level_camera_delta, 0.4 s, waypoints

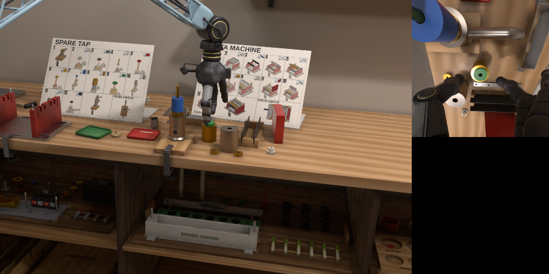R 28 499 1555, 0 100 0, 20 0 98, 70, tips 0 -47 176, 30 124 157, 0 46 178, -30 124 157. Camera 600, 1 35 94, 100 -3 0

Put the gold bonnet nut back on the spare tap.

R499507500501500499501t500499500i500500500m500500500r500501500
